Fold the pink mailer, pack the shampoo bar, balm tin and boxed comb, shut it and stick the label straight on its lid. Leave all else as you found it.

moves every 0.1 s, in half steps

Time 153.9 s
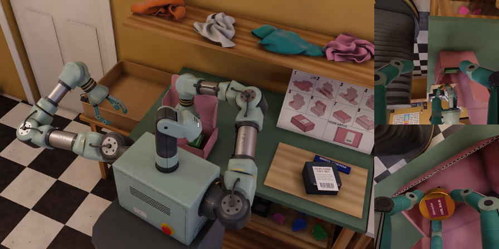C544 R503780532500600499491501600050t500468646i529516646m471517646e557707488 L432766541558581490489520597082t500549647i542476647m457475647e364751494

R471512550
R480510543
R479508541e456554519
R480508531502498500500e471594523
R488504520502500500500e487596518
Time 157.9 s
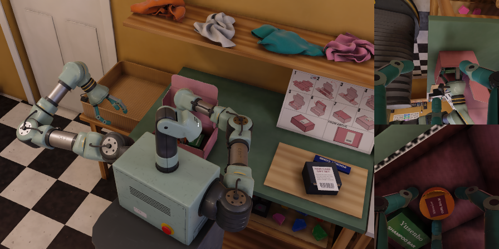C544 R498806544493600503491496599068t500459646i536520646m462522646e553742492 L432766541558581490489520597082t500549647i542476647m457475647e364751494

Rm497501501
Rm498501501
hold
Rm499500501
Rm500500501
hold
R501494496t500495500i504503500m495502500
R501476496t500494500i505503500m494503500
R501446496m494503500
R503404496m500501500
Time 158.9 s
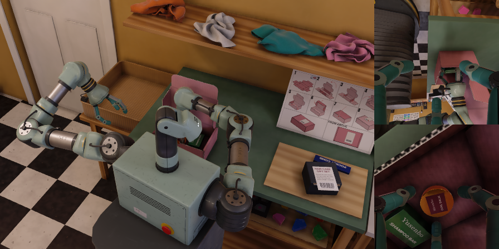C544 R499802544493600503491496599078t500454646i540523646m457525647e554740493 L433766541558581489489520597082t500549647i542476647m457475647e364751494

R504376491m502499499
R514374468
R527392440m502499500
R547420407
R565444386e609452460
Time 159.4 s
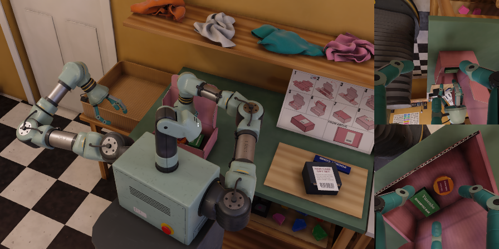C544 R502780536493600504491496599078t500453646i541523646m459524646e563723490 L432766541558581489489520597082t500549647i542476647m457475647e364751494

R586464381e621468450
R603474388e627478439
R621480402e626484429
R633484414e626492419
R641488425498492500500e621504412
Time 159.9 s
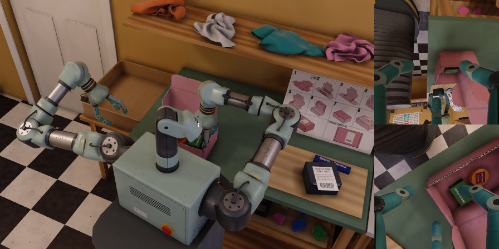C544 R524774514493600504491495599078t500453646i541523646m459524647e590717476 L433766540558581490489520597082t500549647i542476647m457475647e364751494

R645492438498480498500e611518410
R650494457501458496500
R653496474501436492500
R656498489502420490500
R657500497504410491500
